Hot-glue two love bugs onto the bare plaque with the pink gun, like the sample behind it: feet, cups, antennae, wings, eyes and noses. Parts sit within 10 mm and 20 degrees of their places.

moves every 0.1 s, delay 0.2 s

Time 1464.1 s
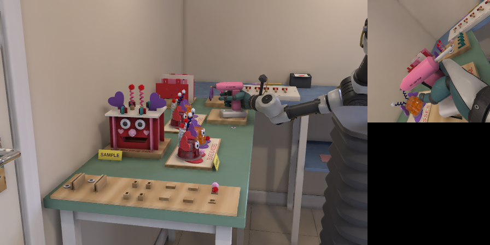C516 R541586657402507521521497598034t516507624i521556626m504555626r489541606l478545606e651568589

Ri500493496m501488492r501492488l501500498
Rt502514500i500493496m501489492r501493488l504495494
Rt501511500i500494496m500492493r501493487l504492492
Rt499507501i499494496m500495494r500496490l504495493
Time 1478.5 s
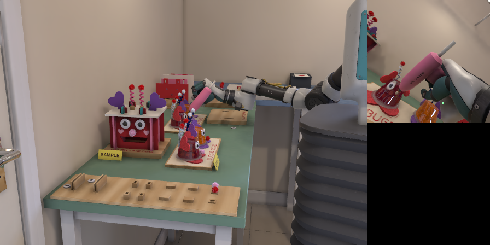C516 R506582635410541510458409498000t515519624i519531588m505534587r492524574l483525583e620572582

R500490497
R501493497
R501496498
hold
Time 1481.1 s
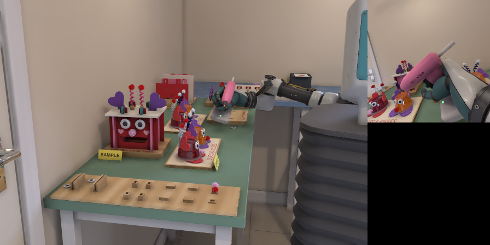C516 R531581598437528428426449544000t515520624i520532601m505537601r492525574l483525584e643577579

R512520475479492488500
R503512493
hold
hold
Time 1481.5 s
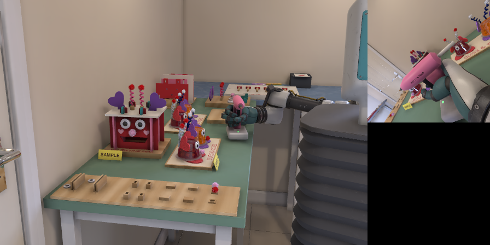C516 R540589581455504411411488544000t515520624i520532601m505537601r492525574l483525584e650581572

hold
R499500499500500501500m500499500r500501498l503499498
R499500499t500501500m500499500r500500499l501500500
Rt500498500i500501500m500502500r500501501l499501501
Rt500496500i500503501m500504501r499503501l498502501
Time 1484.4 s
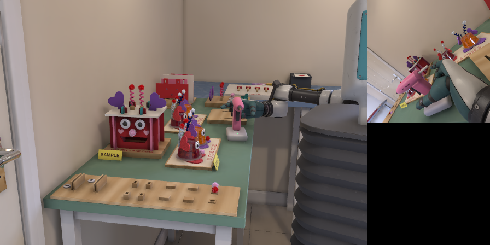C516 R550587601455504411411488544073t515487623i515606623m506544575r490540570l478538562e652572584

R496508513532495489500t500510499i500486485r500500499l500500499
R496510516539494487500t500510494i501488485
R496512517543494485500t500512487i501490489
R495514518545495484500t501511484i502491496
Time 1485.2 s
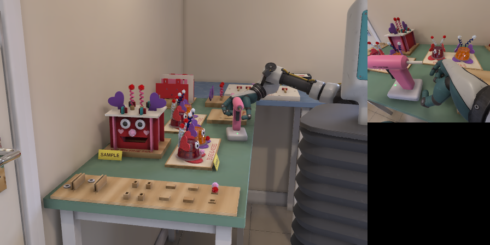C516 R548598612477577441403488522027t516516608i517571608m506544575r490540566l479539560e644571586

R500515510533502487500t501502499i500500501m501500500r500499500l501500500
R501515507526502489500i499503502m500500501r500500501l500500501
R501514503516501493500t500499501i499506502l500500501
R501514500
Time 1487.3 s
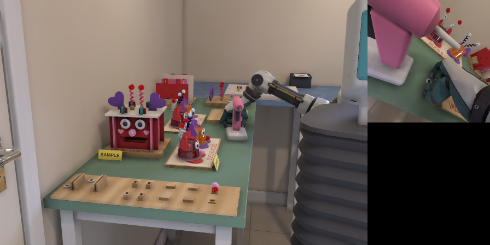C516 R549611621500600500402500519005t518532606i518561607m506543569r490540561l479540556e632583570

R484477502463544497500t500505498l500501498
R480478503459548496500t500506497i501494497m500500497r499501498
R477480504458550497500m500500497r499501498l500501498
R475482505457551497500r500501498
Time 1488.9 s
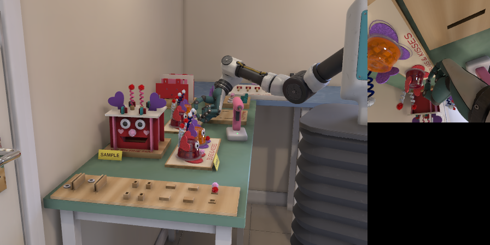C516 R509595622407516466528591468005t518532606i518560608m506545563r490543556l478542552e599560582

hold
R499499498
hold
hold
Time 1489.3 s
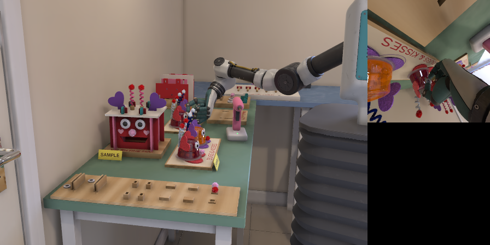C516 R502596621404520481527575440005t518532606i518560608m506545563r490543556l478542552e593554583

hold
R500499499t500505498i501495498l500500499
R499500500t500504498i501496498
R498501501m500500501
R498499500t500503499m500500502r500500501l501499501
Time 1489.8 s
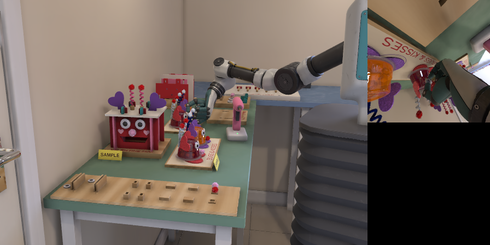C516 R502597622404520481527575440005t518532606i518560608m506545563r490543556l478542551e592553583

R499499498500500499500i500497499m500499502r500500502l501499502
Rt500502499m500499502r500499502l501499502
Rm500499502r500499502l500499502
Rm500500502r500499502
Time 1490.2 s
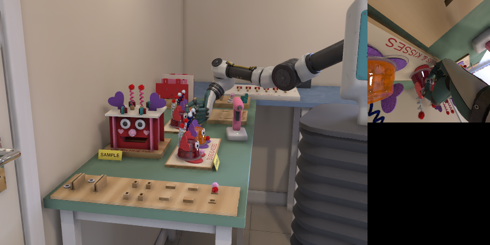C516 R501597622404520481528575440005t518532606i518560608m506545564r490542557l478541552e590551584

Rm500500502l500500502
Rr500500501
Rm500500502r500500501
R500498498
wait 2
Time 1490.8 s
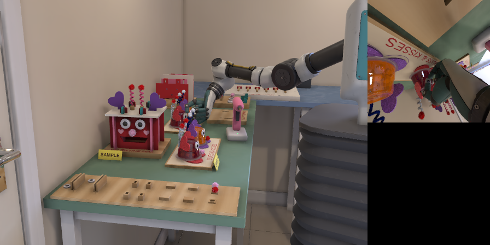C516 R501597622404520481528575440005t518532606i518560608m506544568r490541560l478540555e590551584

Ri500498499
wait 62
R501498498
hold
R502498498
hold
hold
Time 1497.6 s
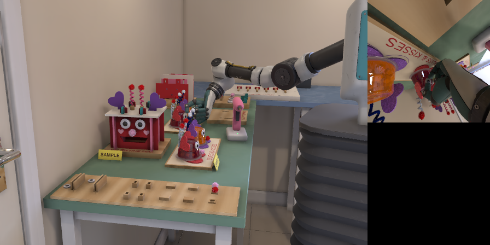C516 R501597622404520481528575440005t518532606i518560608m506544569r490541561l478540555e590550584

Rr500500501
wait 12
Rt500501500i500499500
Rt500499500i500499500
Rt500498500i500502500
Rt500496500i499505500
R501497498i499506500m500500501r500500501l500500501
Rm500500502r500500502l500499502
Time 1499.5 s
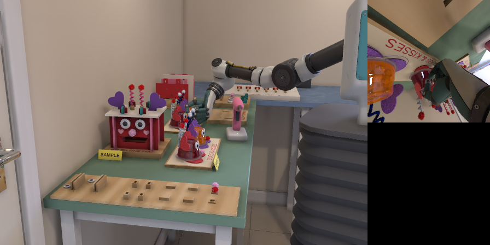C516 R501598622404520481528575440006t518531607i518560608m506544569r490541561l478540555e590551584

Rm500500504r500499503l501499503
Rm500500504r500499503l501499503
Rr500500502
Rm500500502r500500501
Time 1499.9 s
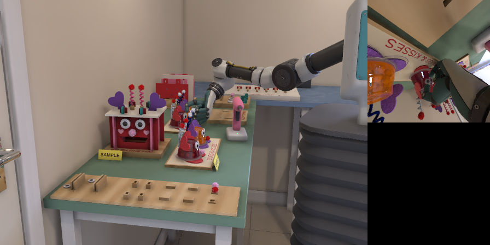C516 R501597622404520481528575440012t518528607i517566608m506544572r490541564l479539558e591551584

Rr500500501
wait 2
R505496499
R512494500
R521490502
R527486503
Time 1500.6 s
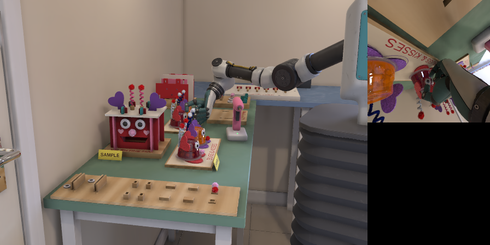C516 R502597622404520481528575440012t518528607i517567608m506543574r490540566l479539559e591552584

R527479503
R523472502
R516470501
R510474500
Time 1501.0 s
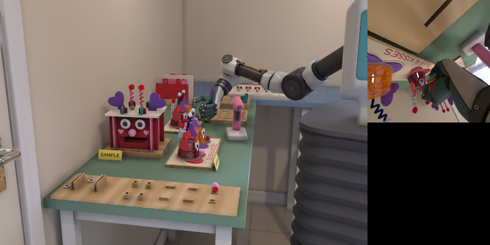C516 R510593624404521481528575440012t518528607i517567608m506544574r490540566l479539559e601560585

R506484500
R503491499
hold
hold
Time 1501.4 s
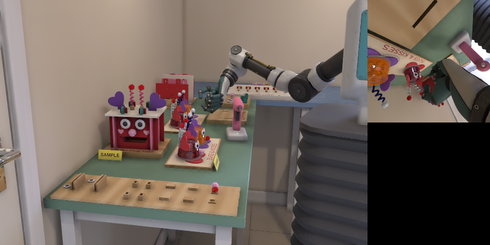C516 R515584625404520481528575440012t518528607i517567608m506544574r490540566l479539559e606561587

R500498499
hold
hold
R506486494504496502500t499494499i500505499
R512474489508493504500t498486505i498516507
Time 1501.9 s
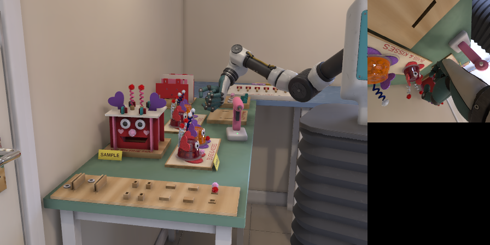C516 R515583625404520481528575440012t518528607i517567608m506544574r490540566l479539559e606561587

R520460480513488507500t498482513i497524517
R525455471516485508500t499474517i499533514
R528454464519482508500t500474511
R529456459520480508500t501482503
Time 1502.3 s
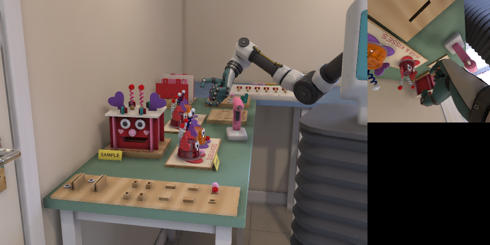C516 R520573620405517473529583452040t516512617i514589622m506544574r490540566l479539559e611563588

R529459456521478509500t499492499
R528461457522476510500t499496499
R525465464524474512500
R521470473525474514500
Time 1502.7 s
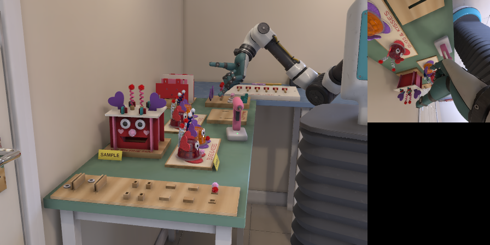C516 R532558604413517454527595483070t516489623i516604624m506544574r490540566l479539559e622565589

R516478486525476514500
R512486495524479512500
R509494501519484508500
R506498502514489505500
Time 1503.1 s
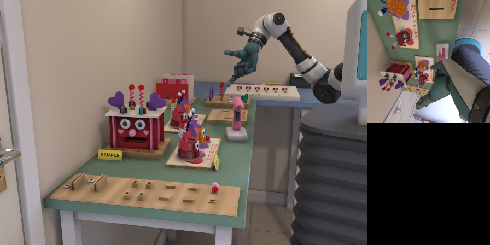C516 R540548595428522435510597521071t515488623i516604624m506544574r490540566l479539559e629563593

R503500502508494502500
R501499500
hold
hold
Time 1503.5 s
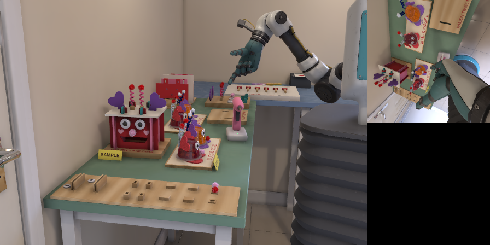C516 R542548596435529429500592538071t515488623i516604624m506544574r490540566l479539559e631562594

B499503504
B498513515
B496527531
R497497494500500500500 B494541547
B492551559
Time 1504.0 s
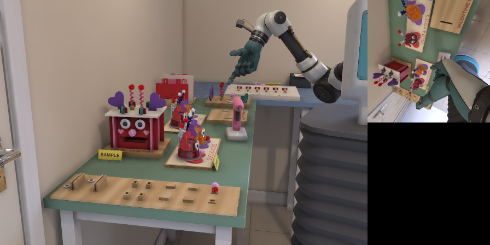C516 R541548595436529428499592538071t515488623i516604624m506544574r490540566l479539559e628562592

B491557566
R501498498 B490557567
B491553563
B492547555
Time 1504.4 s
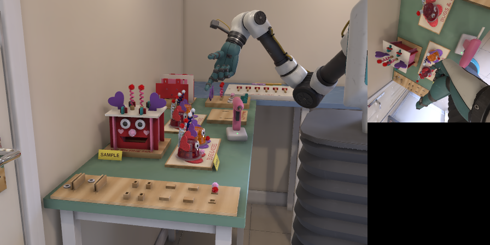C516 R517548561448529419493592537071t515488623i516604624m506544574r490540566l479539559e604563573

B494535542
B496521525
B500510513
B504511514
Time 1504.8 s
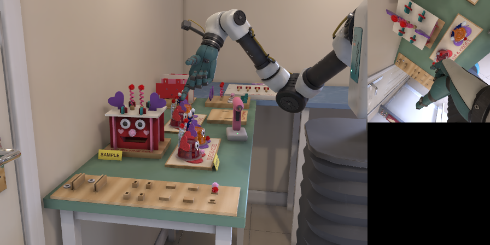C516 R501548525462529412488592536071t515488623i516604624m506544574r490540566l479539559e586562553

B508524529
B512539547
B515552561
B517558568
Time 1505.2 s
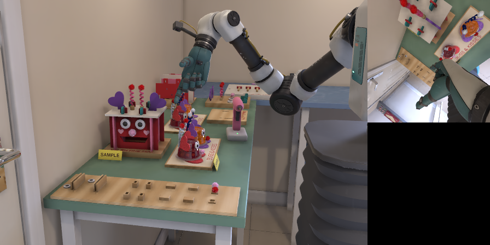C516 R496548517466528410485593534071t515488623i516604624m506544574r490540566l479539559e578562546

B517559570
B516555566
B513546556
B509532539
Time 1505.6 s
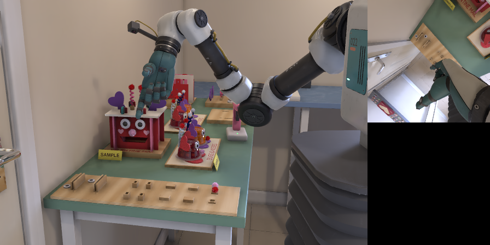C516 R471548464486529405479592532071t515488623i516604624m506544574r490540566l479539559e544562509

B505517522
hold
hold
hold
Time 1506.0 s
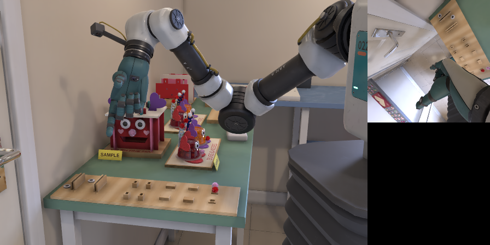C516 R466548440495529405476592530071t515488623i516604624m506544574r490540566l479539559e536562497

hold
hold
hold
hold
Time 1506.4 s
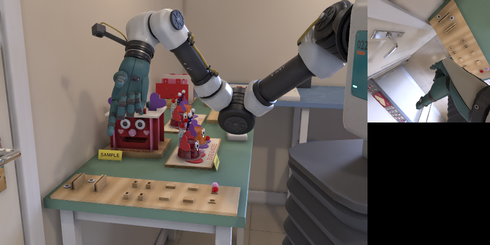C516 R466548442495529404476593529071t515488623i516604624m506544574r490540566l479539559e535562496

hold
R500500502501499501500
R496507508504494506500
R490516517507487511500
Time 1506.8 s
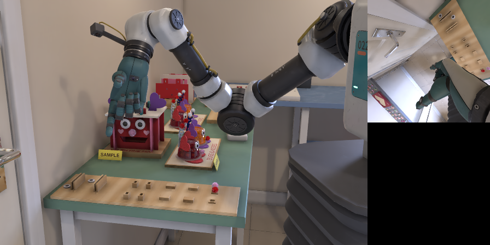C516 R466548441495529404476593529071t515488623i516604624m506544574r490540566l479539559e535562496

R483529530513482517500
R479538539517480522500
R479546542521479523500
R481549542523479522500
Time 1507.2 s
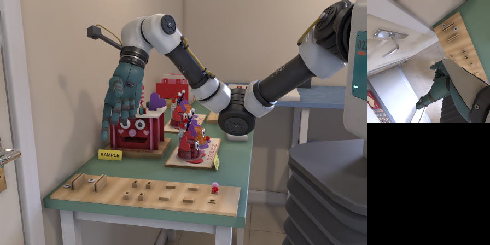C516 R461556450506540408456583533071t515488623i516604624m506544574r490540566l479539559e537563496

R485551540525478519500
R489550540527477517500
R493546544528476514500
R495537545527476511500
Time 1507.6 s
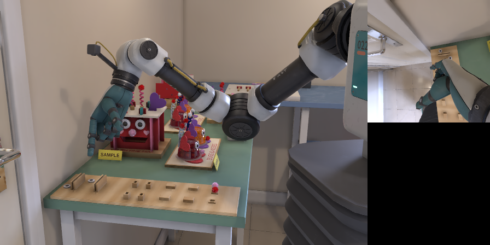C516 R455573464514563424429560537071t515488623i516604624m506544574r490540566l479539559e538566495

R498526539522480508500
R499516529517485505500
R500507515
R501501505504497501500
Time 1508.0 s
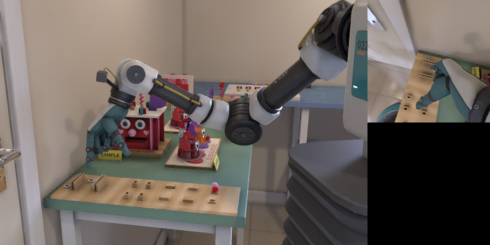C516 R452591483522588457411536527071t515488623i516604624m506544574r490540566l479539559e540568493

hold
R501498499
hold
hold
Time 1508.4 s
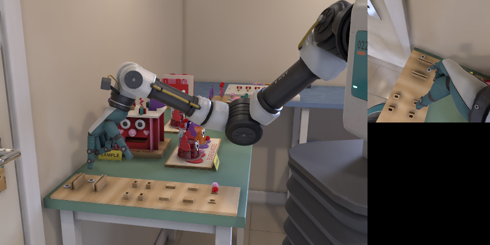C516 R452592486523590463409533524071t515488623i516604624m506544574r490540566l479539559e540568493

R501507498
R501514498
R501518498
R501512499
R501506499
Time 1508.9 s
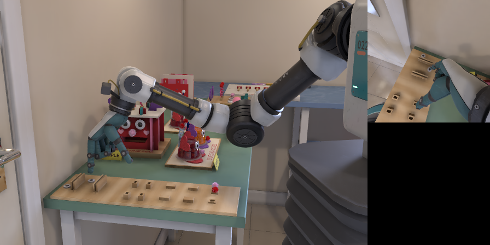C516 R452596486523590463409533525071t515488623i516604624m506544574r490540566l479539559e540569492

hold
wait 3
R501499499
R501500499
hold
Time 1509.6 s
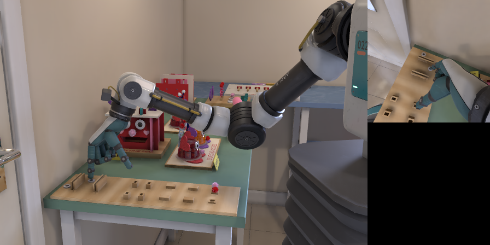C516 R452599486523590463409533525071t515488623i516604624m506544574r490540566l479539559e541570491

R501500499
hold
R501500499
R501500499
hold
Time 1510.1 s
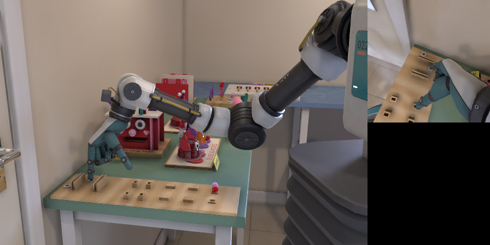C516 R452600486523590463409533525071t515488623i516604624m506544574r490540566l479539559e541570491

R501498499i499502499
Ri499503499
hold
hold
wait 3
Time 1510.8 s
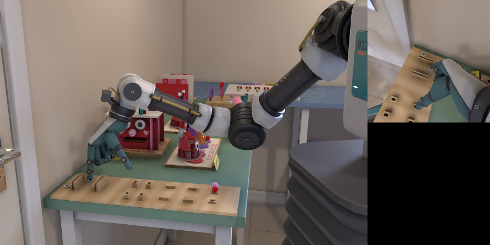C516 R452600486523590463409533525073t515487623i515607623m506544574r490540566l479539559e541570491

R502498500
R502499501
R503499503
R503499506i500499500
R504499508
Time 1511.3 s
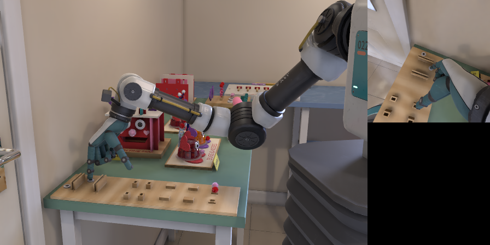C516 R452600487523590463409533525073t515487623i515607623m506544574r490540566l479539559e541570492

R504499509
R504499508
R504498507
R503499504i500505498
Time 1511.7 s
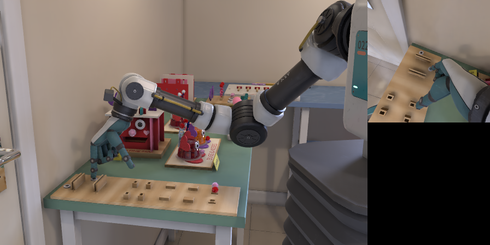C516 R453600489523590463409533525071t515487623i515602625m506544574r490540566l479539559e542569494

Ri500506498
Ri500507497
hold
Ri500504498
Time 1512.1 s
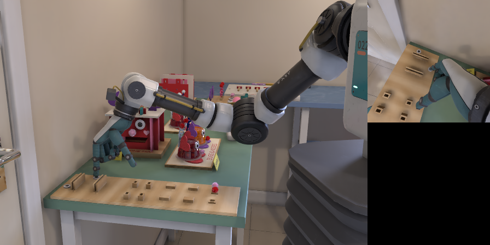C516 R454600491523590463409533525072t515487623i515604624m506544574r490540566l479539559e543569496

R501497499t499507502i499495501
R500491499501500501500t499512501i499488501
R499487499502500501500t500511501i500488501
R496489500505499503500t500510499i500491499
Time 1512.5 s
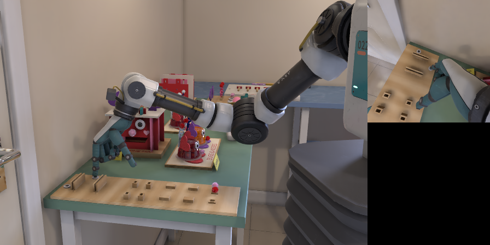C516 R454599492523590463409533525066t515491624i515601625m506544574r490540566l479539559e544568496

R494494500507498504500t500509494i500490489
R492499500508497506500t500511488i500488483
R492500500508497506500t501511484i501490484
R492501500508497506500t501510488i501491492
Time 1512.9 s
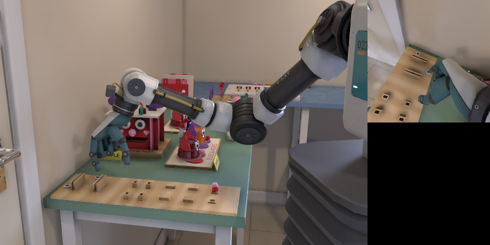C516 R452597492520593468408529525046t515504623i515586623m506544574r490540566l479539559e543569495

R492501500508497506500t501513493i501491498
R492501500508498506500t500505498i500499499
R492501500508498505500t501511497i502491497m500500498r500500498l500500499
R492501500508498505500t500501500i500497500m500499500r499500500l500500501
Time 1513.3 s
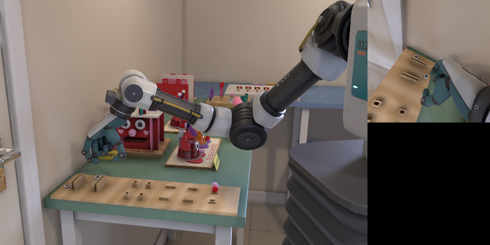C516 R448598493513597480404518524021t516521607i517571608m506544574r490540566l479539559e542571490

R492500500508497506500m500500501r500500501l500500501
R493501500508497506500t500498500i500500501m500500501r500500501
R493501500508497506500t501507497i502492497m500500498r500500498l500500498
R494501500507498505500t500501500i500499500m500501500r500499500l501500500
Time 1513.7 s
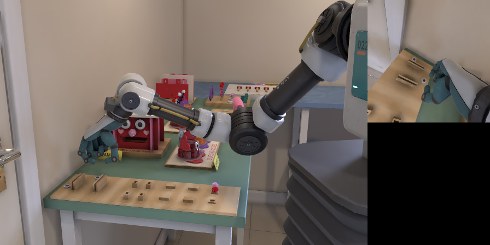C516 R445599494507599489403510522016t516524606i517568607m506543574r490540566l479539560e541573487

R495501500506498504500t500500501i499503501m500500501r500500501
Rm500500501r500500501l500500501
hold
hold
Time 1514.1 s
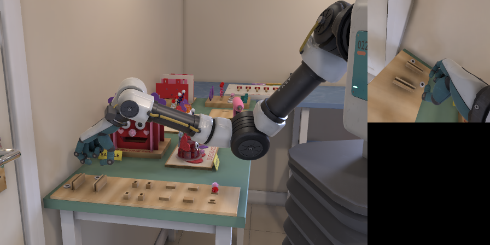C516 R442600494501600499402501520014t517526606i518566607m506544574r490540566l479539559e542575484

R503509499
R505519499
R506525499
R505519499
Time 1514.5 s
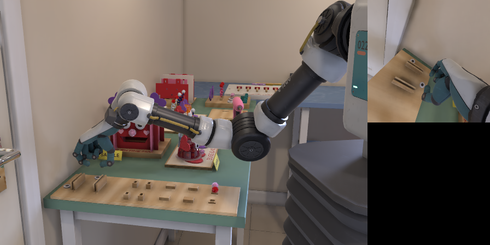C516 R442602494500600500402501519015t517526607i517569608m506543574r490540566l478539560e542575484

R503510499
R502503499
hold
hold
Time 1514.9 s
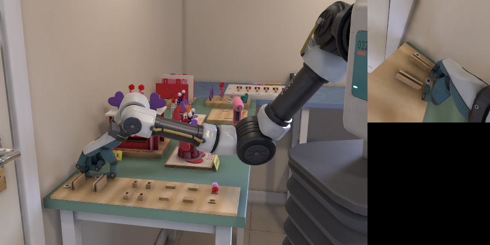C516 R443609494500600500402500519015t517526607i517569608m506543574r490540566l478539560e545577483

hold
hold
R501499500
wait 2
R501500500t501511500i501489501
R502501500t500502499i500498500
Rt501504498i501497498m500500497r500500498l501500498
R502501499t501505498i501497498r500500497
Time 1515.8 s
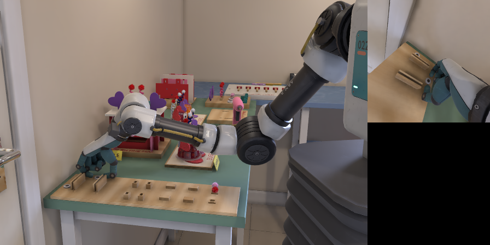C516 R443609494500600500402500519012t517528607i517566608m506543574r490540566l478539560e545577483

Rm500500497r500500497l501501497
Rm500500497r500500497
Rt500501500i500498501m500500497r500500497l500500498
R501499499i500498500m500500497r500500497l500500498
